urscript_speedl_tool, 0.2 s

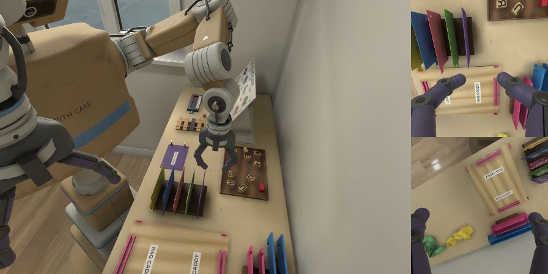R -179 280 146, 0 100 0, 61 0 79, 126, tips 0 -74 146, 0 74 147. L 42 482 395, -1 100 0, 99 1 -16, 40, tips 0 31 146, 0 -26 147. Base. Camera 737, 2 68 73, 100 -4 0

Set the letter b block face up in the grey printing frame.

speedl(in_tool([0.000, 0.000, 0.000, 0.00, 0.00, 0.00]), a=5) # right
rq_move(0) # right
set_thumb([0.000, 0.000, 0.000]) # right
set_index([0.000, 0.000, 0.000]) # right
speedl(in_tool([0.021, 0.036, 0.099, -0.03, 0.00, -1.48]), a=5) # left
rq_move(211) # left
set_thumb([0.000, -0.025, -0.010]) # left
set_index([0.000, 0.070, -0.020]) # left
set_base([0.000, 0.000, 0.00])
